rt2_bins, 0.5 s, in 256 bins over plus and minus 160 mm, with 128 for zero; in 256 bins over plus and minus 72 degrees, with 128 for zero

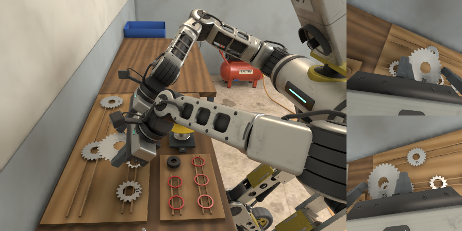R 591 -75 139, 64 6 -77, -7 -99 -13, 0. L 600 59 139, 62 -13 -77, -5 -99 13, 0. Base. Camera 542 480 554, -15 -81 -57, -98 17 1

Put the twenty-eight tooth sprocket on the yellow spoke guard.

0 55 101 156 128 128 134 255 49 101 156 128 127 134 255 128 128 128
